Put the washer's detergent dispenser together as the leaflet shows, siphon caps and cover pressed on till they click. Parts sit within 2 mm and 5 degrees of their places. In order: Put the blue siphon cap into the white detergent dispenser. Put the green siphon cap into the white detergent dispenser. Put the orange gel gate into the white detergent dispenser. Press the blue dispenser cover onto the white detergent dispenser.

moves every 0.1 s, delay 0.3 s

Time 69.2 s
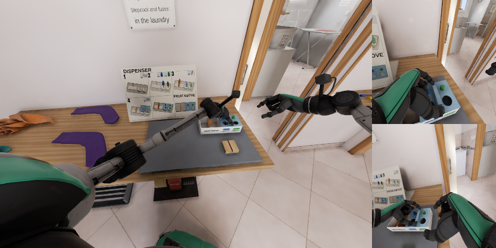C542 R583582360426565514519501598039t515510625i515584626m506544574r490540566l478539559e612561245 L554604376562578504505501400042t515492624i515415625m506456564r489458556l478458552e454583305 E521538

L497487500t500511500i500489500r500500502
L493480500500498499500m500500502l501501503
L489476499500496497500r500500502
L483474499501492495500r500500502
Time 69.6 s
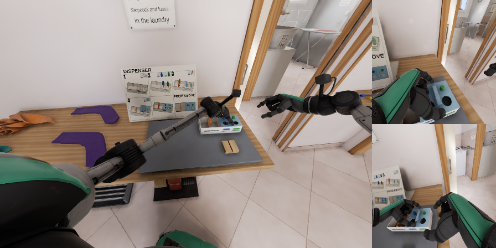C542 R583582360426565514519501598039t515510625i515584626m506544574r490540566l478539559e612561245 L554602376562579504505501400051t515498624i515408625m506456573r490459562l478461557e454583306 E521538

L478476499502489493500r500500502
L475478498502488492500e483506494
L476481498501488492500e484505494
L480483499501489493500
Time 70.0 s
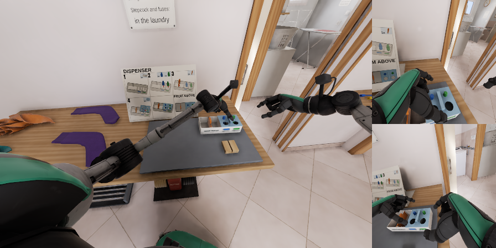C542 R583582360426565514519501598039t515510625i515584626m506544574r490540566l478539559e612561245 L549592376565575510513502401063t515506624i515401625m506456574r490459565l479461559e451582306 E521538

L484487499501491494500
L488490499501493496500
L491493499500495497500
L495495500500497498500
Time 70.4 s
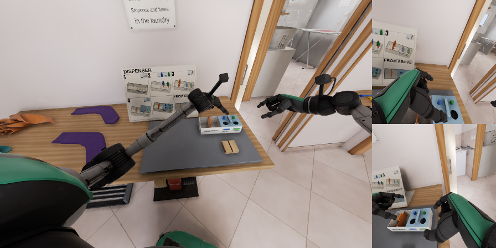C542 R583582360426565514519501598039t515510625i515584626m506544574r490540566l478539559e612561245 L540584376570567523530502404063t515506624i515401625m506456574r490459566l479461559e445585303 E521538

hold
hold
hold
hold
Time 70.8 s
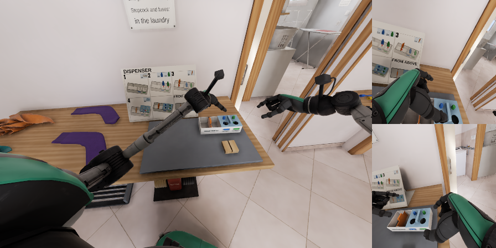C542 R583582360426565514519501598039t515510625i515584626m506544574r490540566l478539559e612561245 L537581376571564528536501407063t515506624i515401625m506456574r490459566l479461559e443586302 E521538

hold
hold
hold
hold
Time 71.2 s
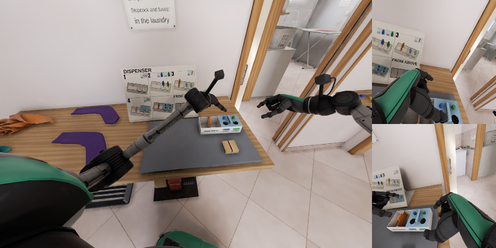C542 R583582360426565514519501598039t515510625i515584626m506544574r490540566l478539559e612561245 L537581376571564528536501407063t515506624i515401625m506456574r490459566l479461559e443586302 E521538

hold
hold
hold
hold
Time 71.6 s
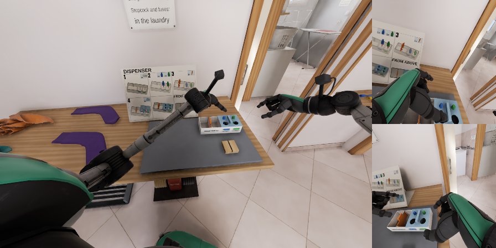C542 R583582360426565514519501598039t515510625i515584626m506544574r490540566l478539559e612561245 L537581376571564528536501407063t515506624i515401625m506456574r490459566l479461559e443586302 E521538

done
